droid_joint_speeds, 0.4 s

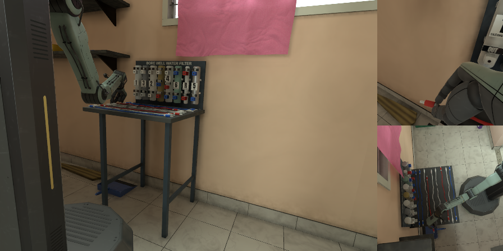R joints -12 27 86 17 -70 23, 739 245 732, 0 51 -86, 100 -1 0, 0, tips 19 44 149, 22 69 150, 8 53 89, -13 49 80. Torso joints 449. Base. Camera -565 -648 887, 95 23 -20, 24 -97 5

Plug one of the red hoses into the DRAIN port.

[-0.08, 0.04, -0.01, -0.19, -0.05, 0.07, 0.92, 0.000, -0.018, 0.000, -0.002, 0.018, 0.000, 0.000, 0.000, 0.000, 0.000, 0.000, 0.000, 0.000, 0.000, 0.000, 0.000]
